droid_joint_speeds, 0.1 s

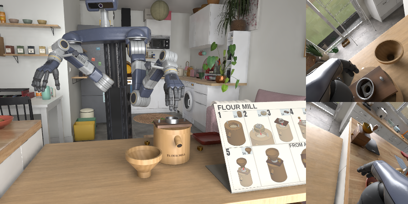R joints -70 53 62 123 -47 -95 -29, 443 -154 294, 5 0 -100, 100 1 5, 96, tips 15 -12 123, 21 106 124, 4 106 125, -13 107 122, -28 104 102. L joints 23 27 24 108 6 -100 -22, 426 410 233, 0 -2 -100, -93 -37 1, 79, tips 15 0 125, 24 -93 126, 6 -94 125, -10 -40 66, -21 -39 59. Torso joints 646. Base. Camera 1319 508 401, -97 -19 -17, -19 98 0

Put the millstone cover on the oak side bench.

[0.00, 0.00, 0.00, 0.00, 0.00, 0.00, 0.00, 0.00, 0.000, 0.000, 0.000, 0.000, 0.000, 0.000, 0.000, 0.000, 0.000, 0.000, 0.000, 0.000, 0.000, 0.000, 0.000, 0.02, -0.02, 0.00, -0.19, 0.01, 0.20, -0.04, 0.18, 0.000, 0.000, 0.000, 0.000, 0.000, 0.000, 0.000, 0.000, 0.000, 0.000, 0.000, 0.000, 0.000, 0.000, 0.000, 0.000, 0.000, 0.000, 0.00]
